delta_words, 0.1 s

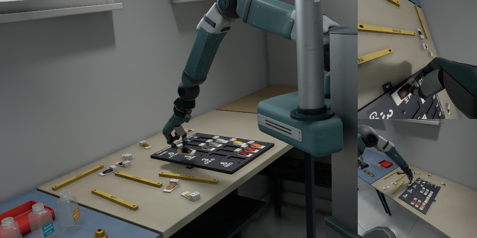R -50 510 1482, 27 94 19, -92 20 33, 7, tips 15 32 124, 15 63 126, 7 44 66. Base. Camera 582, -3 26 96, 99 11 0

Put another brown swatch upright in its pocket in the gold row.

R right 59 down 4 away 22 cw 3 tipright 2 close 7t501506498i501493498m500501499 B500500500
